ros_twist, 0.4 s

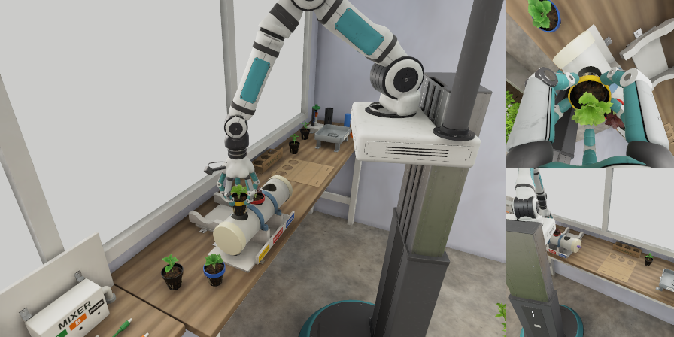R 517 133 224, 1 1 -100, -30 -95 -1, 64, tips 0 -40 146, 38 -12 146, 23 32 147, -24 32 147, -38 -12 146. Base. Camera 252 1023 785, 21 -87 -44, -97 -22 -3

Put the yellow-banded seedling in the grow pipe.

twist: {linear: {x: 0.003, y: 0.002, z: -0.081}, angular: {x: -0.01, y: 0.02, z: 0.00}}
gripper: {position: 0.049}
thumb: {thumb_x: 0.000, thumb_y: 0.000, thumb_z: 0.000}
index: {index_x: 0.000, index_y: 0.000, index_z: 0.000}
middle: {middle_x: 0.000, middle_y: 0.000, middle_z: 0.000}
ring: {ring_x: 0.000, ring_y: 0.000, ring_z: 0.000}
little: {little_x: 0.000, little_y: 0.000, little_z: 0.000}
cmd_vel: {linear: {x: 0.000, y: 0.000}, angular: {z: 0.000}}
